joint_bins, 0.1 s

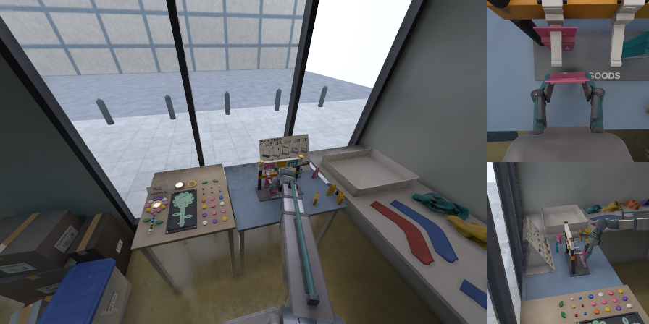R joints 20 86 70 70 11 -60 -25, 717 -206 62, 46 1 -89, 2 -100 0, 51. Torso joints 619. Base. Camera 40 151 823, 78 -18 -60, -22 -98 0

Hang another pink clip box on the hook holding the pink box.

128 128 128 128 127 128 129 133 128 128 128 128
